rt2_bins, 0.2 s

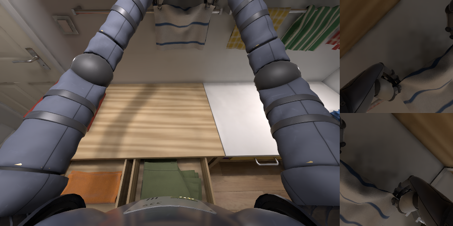R 827 -166 628, 61 0 -79, 79 1 61, 0, tips 16 42 122, 21 56 125, 4 57 125, -13 59 121, -28 55 109. L 824 46 625, 61 1 -79, -79 -1 -61, 0, tips 16 -40 122, 21 -55 125, 4 -56 124, -12 -57 121, -27 -55 109. Base. Head 0 52. Camera 126 0 732, 61 0 -79, 0 -100 0

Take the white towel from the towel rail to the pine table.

0 127 128 130 128 128 128 255 128 129 128 128 127 128 128 127 129 128 128 128 128 128 128 126 128 129 128 128 128 255 128 127 128 128 128 128 128 129 128 128 128 128 128 128 128 128 128 128 128 128
